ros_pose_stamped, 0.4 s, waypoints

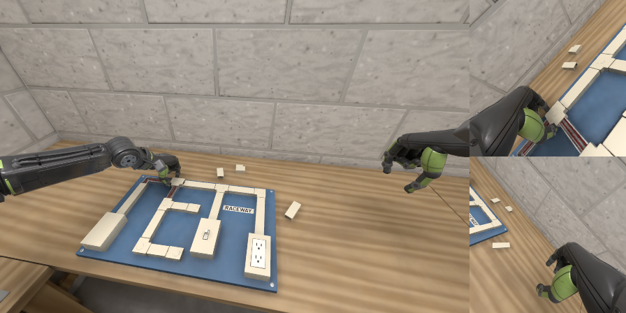R 443 -291 232, 1 0 -100, 96 29 1, 25, tips 15 19 125, 15 75 125, 6 43 74, -10 40 66, -21 39 59. L 541 310 41, 5 -3 -100, -96 29 -5, 15, tips 15 -26 124, 15 -67 125, 7 -45 62, -10 -43 56, -22 -42 51. Base. Camera 108 14 498, 79 13 -60, 16 -99 0
right_pose: {position: {x: 0.4432, y: -0.2907, z: 0.2317}, orientation: {x: 0.595, y: 0.804, z: 0.000, w: 0.004}}
right_gripper: {position: 0.0253}
right_thumb: {thumb_x: 0.0153, thumb_y: 0.0187, thumb_z: 0.1246}
right_index: {index_x: 0.0148, index_y: 0.0748, index_z: 0.1253}
right_middle: {middle_x: 0.0065, middle_y: 0.0433, middle_z: 0.0743}
right_ring: {ring_x: -0.0097, ring_y: 0.0402, ring_z: 0.0657}
right_little: {little_x: -0.0212, little_y: 0.0385, little_z: 0.0591}
left_pose: {position: {x: 0.5411, y: 0.3099, z: 0.0407}, orientation: {x: -0.595, y: 0.803, z: -0.024, w: 0.011}}
left_gripper: {position: 0.0150}
left_thumb: {thumb_x: 0.0154, thumb_y: -0.0259, thumb_z: 0.1241}
left_index: {index_x: 0.0147, index_y: -0.0665, index_z: 0.1253}
left_middle: {middle_x: 0.0068, middle_y: -0.0453, middle_z: 0.0623}
left_ring: {ring_x: -0.0099, ring_y: -0.0429, ring_z: 0.0558}
left_little: {little_x: -0.0219, little_y: -0.0420, little_z: 0.0505}
base: {forward: 0.0000, left: 0.0000, turn_left: 0.000}

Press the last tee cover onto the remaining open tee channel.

right_pose: {position: {x: 0.4432, y: -0.2906, z: 0.2317}, orientation: {x: 0.595, y: 0.804, z: 0.001, w: 0.004}}
right_gripper: {position: 0.0248}
right_thumb: {thumb_x: 0.0155, thumb_y: 0.0191, thumb_z: 0.1243}
right_index: {index_x: 0.0147, index_y: 0.0742, index_z: 0.1253}
right_middle: {middle_x: 0.0057, middle_y: 0.0438, middle_z: 0.0741}
right_ring: {ring_x: -0.0097, ring_y: 0.0401, ring_z: 0.0653}
right_little: {little_x: -0.0205, little_y: 0.0387, little_z: 0.0587}
left_pose: {position: {x: 0.5419, y: 0.3107, z: 0.0377}, orientation: {x: -0.595, y: 0.803, z: -0.027, w: 0.012}}
left_gripper: {position: 0.0004}
left_thumb: {thumb_x: 0.0161, thumb_y: -0.0470, thumb_z: 0.1181}
left_index: {index_x: 0.0182, index_y: -0.0455, index_z: 0.1183}
left_middle: {middle_x: 0.0068, middle_y: -0.0450, middle_z: 0.0627}
left_ring: {ring_x: -0.0100, ring_y: -0.0432, ring_z: 0.0557}
left_little: {little_x: -0.0219, little_y: -0.0420, little_z: 0.0515}
